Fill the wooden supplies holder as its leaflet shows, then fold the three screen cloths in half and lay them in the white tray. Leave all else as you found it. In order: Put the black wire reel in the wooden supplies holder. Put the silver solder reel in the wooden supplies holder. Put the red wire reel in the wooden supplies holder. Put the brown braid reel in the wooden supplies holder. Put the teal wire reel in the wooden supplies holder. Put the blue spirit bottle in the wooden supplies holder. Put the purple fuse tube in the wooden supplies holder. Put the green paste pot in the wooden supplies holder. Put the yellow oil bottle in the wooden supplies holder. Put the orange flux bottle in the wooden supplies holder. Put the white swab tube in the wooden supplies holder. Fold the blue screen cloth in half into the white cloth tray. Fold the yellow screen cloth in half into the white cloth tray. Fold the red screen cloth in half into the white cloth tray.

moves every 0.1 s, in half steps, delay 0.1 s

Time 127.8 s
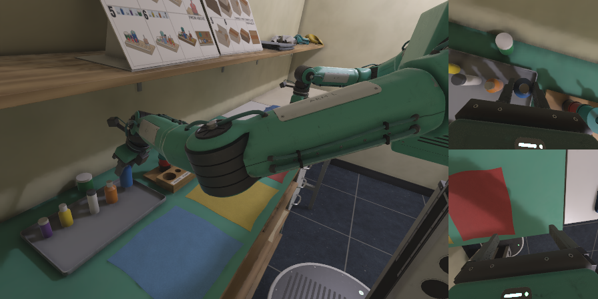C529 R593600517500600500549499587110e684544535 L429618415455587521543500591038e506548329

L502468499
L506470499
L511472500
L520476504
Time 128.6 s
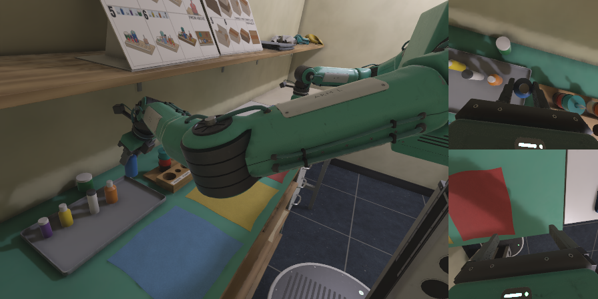C529 R593601517500600500549499587110e684544535 L434609416455586522543500590038e505545324

L570500515500506500500
L571500517500506500500
L571500517
L570500519500504500500
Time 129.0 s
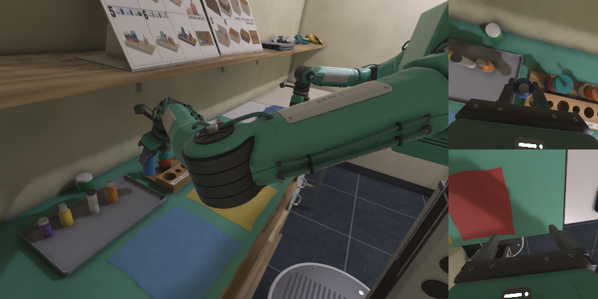C529 R593601517500600500549499587110e684544535 L447609419455586523546500589038e506546321

L566500521500504500500
L558500531500504500500
L547500542
L542502554
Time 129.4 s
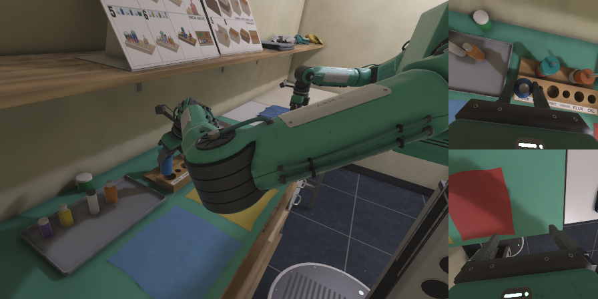C529 R593600517500600500549499587110e684544535 L462609425456586524549500587038e507548321

L534502557
L531502554
L528502549
L525502541502502499500
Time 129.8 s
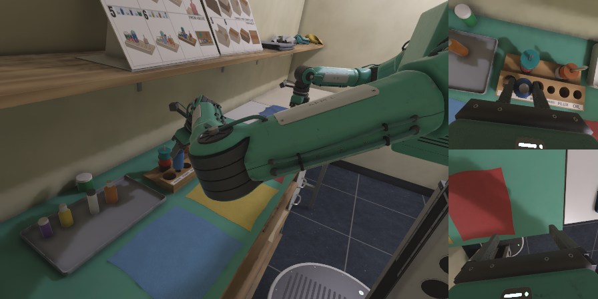C529 R593601517500600500549499587110e684544535 L470610436456587524549500587038e507551331

L521502537
L515504528
L511504524
L507504515
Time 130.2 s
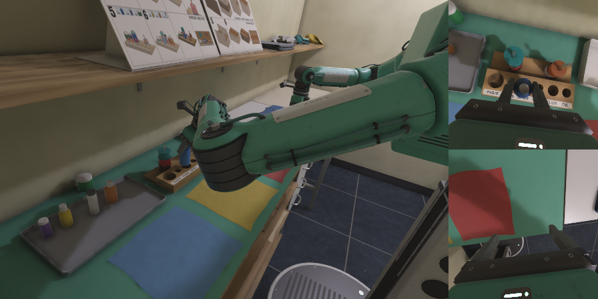C529 R593601517500600500549499587110e684544535 L474611445457587525550500587038e508553338

L505502511
L502502505
hold
hold
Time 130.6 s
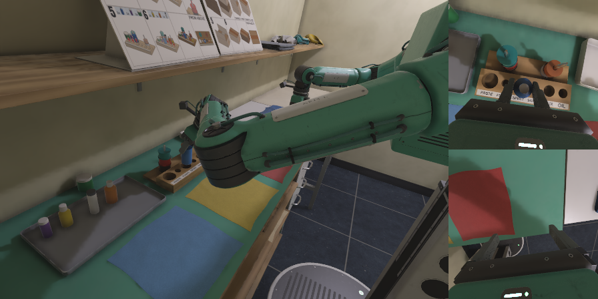C529 R593601517500600500549499587110e684544535 L475612448457587525550500587038e508554341

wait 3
L500496496
hold
hold
L501498497
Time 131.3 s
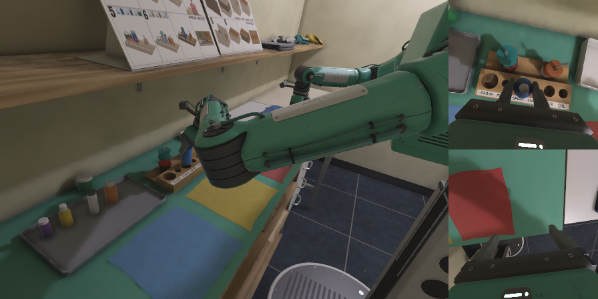C529 R593601517500600500549499587110e684544535 L475612447457587525550500587038e508554341

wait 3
L501500497
L501502497
L501502497
L501502497
L501504497
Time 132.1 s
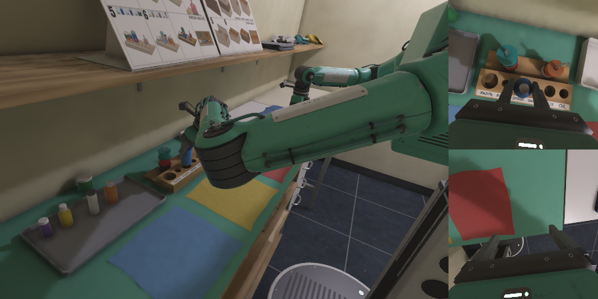C529 R593601517500600500549499587110e684544535 L475613447457587525550500587038e508554341

L501506497
L501506497
L501506497
L501508497
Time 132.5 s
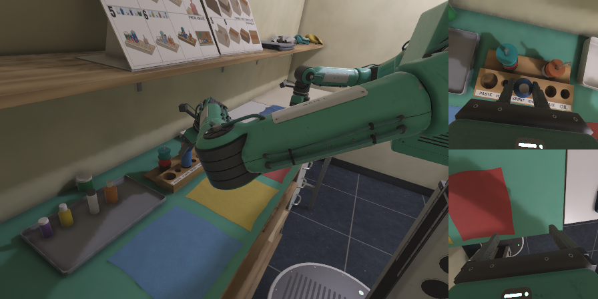C529 R593601517500600500549499587110e684544535 L475615447457587525550500587038e509554341

L501508497
L503508497
L503508497
L501508497
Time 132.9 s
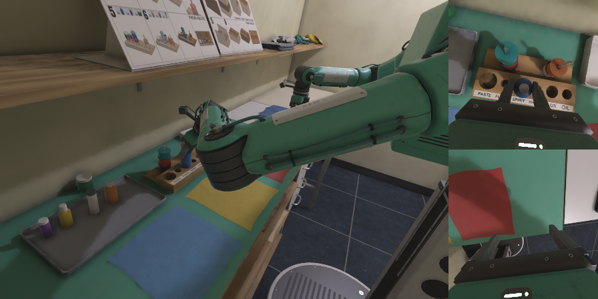C529 R593601517500600500549499587110e684544535 L475617447457587525550500587038e509555342

L502508499
L502508499
L501508497
L501508497
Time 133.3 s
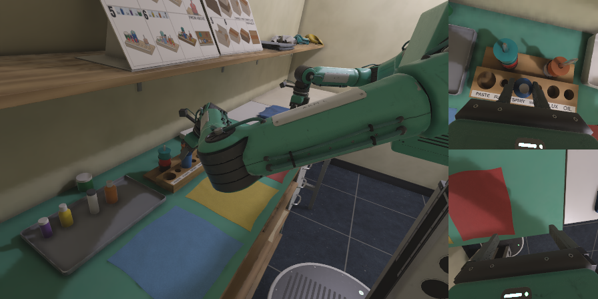C529 R593601517500600500549499587110e684544535 L475619447457587525550500587038e510556342

L501508497
L501508497
L501506497498500501500
L501506497
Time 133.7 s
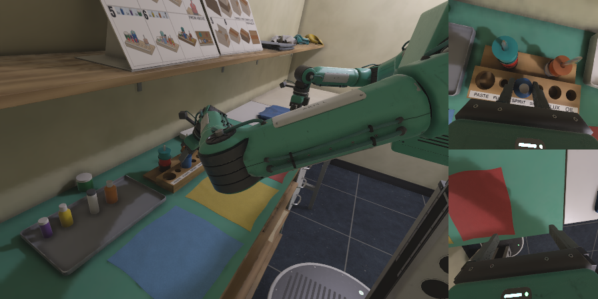C529 R593601517500600500549499587110e684544535 L475621447457587525550500587038e510557342

L501508497
L501498497
hold
hold
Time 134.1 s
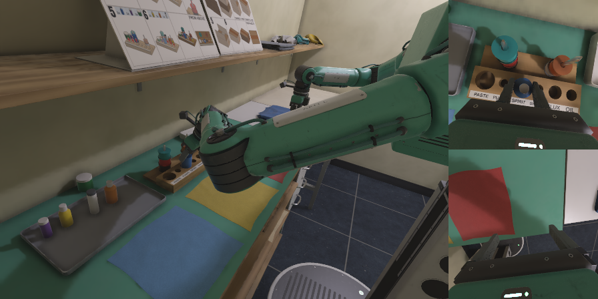C529 R593601517500600500549499587110e684544535 L475621447456587525550501587038e510557343

hold
hold
hold
L500498496500500500516
hold
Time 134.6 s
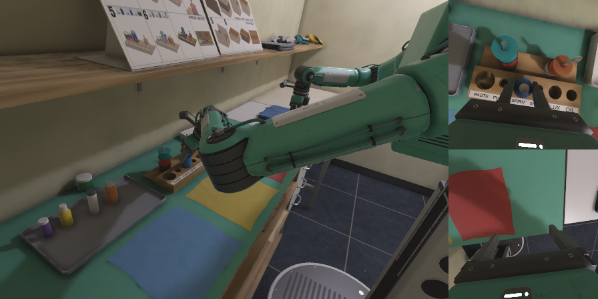C529 R593601517500600500549499587110e684544535 L475621447457587525550501587041e510557343

hold
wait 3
L501494497
L503488497
L505480496
